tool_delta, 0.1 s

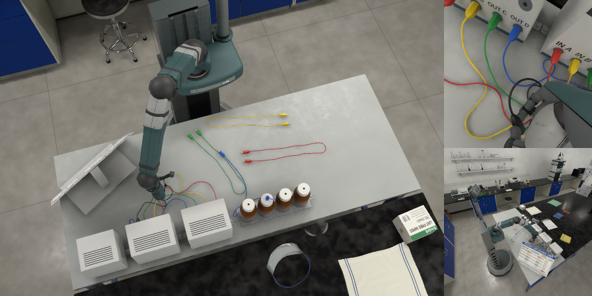R -308 1879 678, 4 72 70, 2 70 -72, 2, tips 18 35 106, 18 59 108, 7 45 62. Base. Camera 1943, -3 91 41, 100 3 0

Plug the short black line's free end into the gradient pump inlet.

R500499500500500500498t500509496i502490495m500500500 B500500499
